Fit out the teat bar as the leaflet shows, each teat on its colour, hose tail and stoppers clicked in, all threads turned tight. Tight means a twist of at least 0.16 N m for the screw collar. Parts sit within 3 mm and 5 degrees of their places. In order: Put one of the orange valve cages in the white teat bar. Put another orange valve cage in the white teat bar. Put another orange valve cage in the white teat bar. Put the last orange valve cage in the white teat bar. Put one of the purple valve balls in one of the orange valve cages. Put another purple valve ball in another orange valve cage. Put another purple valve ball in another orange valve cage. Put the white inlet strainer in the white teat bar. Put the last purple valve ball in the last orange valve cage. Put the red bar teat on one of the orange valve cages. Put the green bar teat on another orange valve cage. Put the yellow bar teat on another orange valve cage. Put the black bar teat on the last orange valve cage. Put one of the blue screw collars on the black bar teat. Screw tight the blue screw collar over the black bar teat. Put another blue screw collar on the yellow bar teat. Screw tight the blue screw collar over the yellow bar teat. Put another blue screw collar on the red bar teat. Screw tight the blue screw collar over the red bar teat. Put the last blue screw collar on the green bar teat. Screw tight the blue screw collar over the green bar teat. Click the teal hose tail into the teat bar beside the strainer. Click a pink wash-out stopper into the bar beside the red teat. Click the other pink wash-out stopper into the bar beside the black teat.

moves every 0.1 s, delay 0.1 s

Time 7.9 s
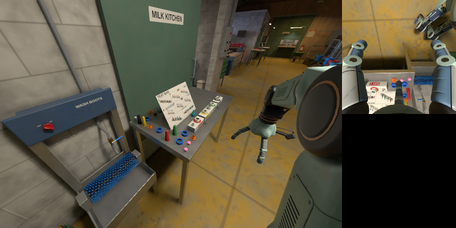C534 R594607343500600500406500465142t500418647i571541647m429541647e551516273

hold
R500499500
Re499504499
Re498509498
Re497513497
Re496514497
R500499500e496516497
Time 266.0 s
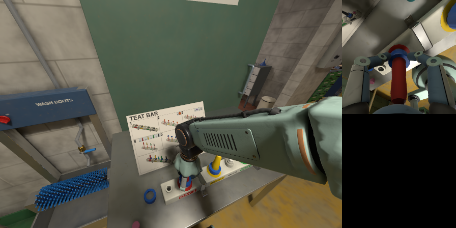C534 R513619311500600500567500426043t500471646i525515645m473516645e551511247

R500500500
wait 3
R500500500
hold
hold
Ri477486489
Rt500515494i483490493m518488493
R499502500500498500500t500505499i495497499m505496499
R499503500500495500500t500499500i501501500m499501500
R499503500500492500500t500497500i502501500m497501500
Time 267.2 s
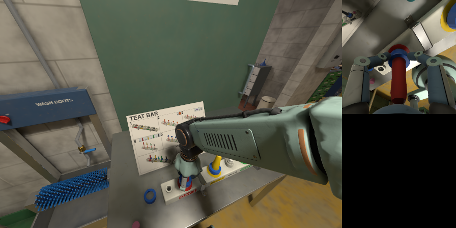C534 R513619311500600500569500427045t500470646i526515646m472516646e551511247

R499502499500486499500t500496500i503502500m497502500
R500501499500471499500
R500501499500455500500m499500500
R500500500500446500500t500498500i501500500m501500500
R500500500500442500500t500498500i502500500m500500501
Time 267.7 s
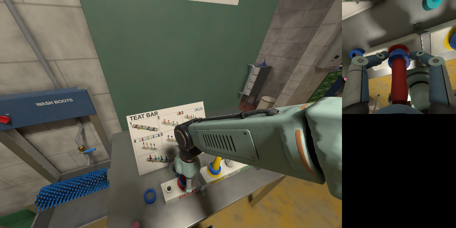C534 R513620310500600500596500473053t500466646i529518646m469517646e551511247

R500500500500441500500t500498500i503501500
R501500500499440500500t500498500m499501500
R501500500499441500500m499501500
R500500500500441500500
R500500500500440500500
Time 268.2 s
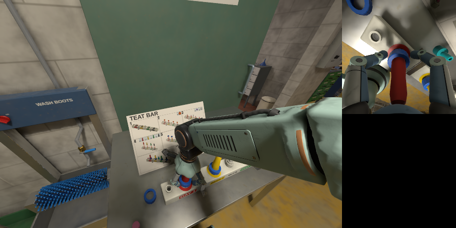C534 R513620310500600500567500574058t500463646i532519646m468518646e551511247

R500500500500441500500
R500500500499440500500
R500500500499441500500
R500500500500440500500
R500500500500441500500
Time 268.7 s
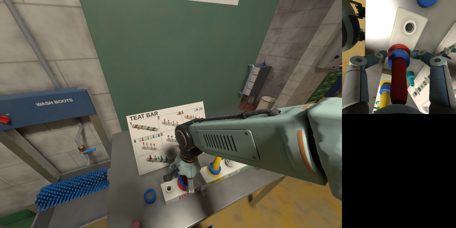C534 R513620310500600500453500589058t500463646i532519646m468518646e551511246

R500500500500441499500
R500500500500441499500
R500500500500440500500
R500500500500440500500
R500500500500440500500
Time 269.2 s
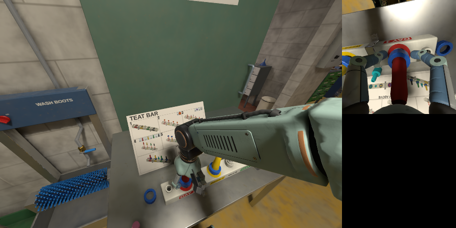C534 R513620310500600500400500498058t500463646i532519646m468518646e551511247

R500500500500441499500
R500500500500441499500
R500500500499441500500
R500500500499442500500
R500500500500440500500
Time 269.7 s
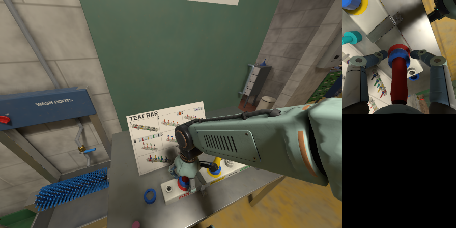C534 R513620310500600500447500415058t500463646i532519646m468518646e551511247

R500500500500440500500
R500500500500446500500
R500500500500464500500
R500500500500485500500
hold
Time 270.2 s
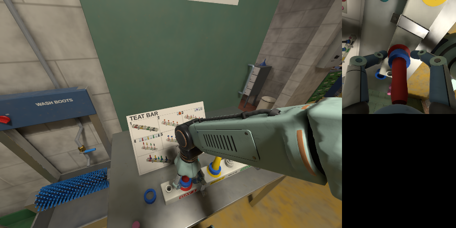C534 R513620310500600500532500405058t500463646i532519646m468518646e551511247

hold
R500500500500503500500t500504500i497498500m504498500
R500500500500508500500
R500500500500518500500t500504500m504498500
R500500500500530500500t500504500i497498500m504498500
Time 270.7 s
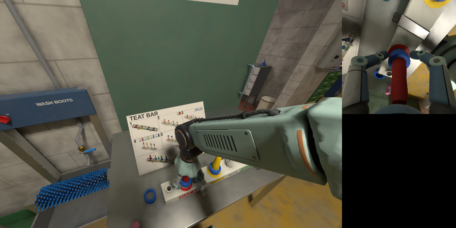C534 R513620310500600500525500403051t500466646i530517646m471517646e551511247

R500500500500544500500t500504500m504498500
R500501500501554500500t500501500i497498500m499500500
R500501500501559500500t500504499i495498499m505496498
R500500500500559500500t500512496i485492495m515489494
R500500500500560500500t500520492i476487489m525484488
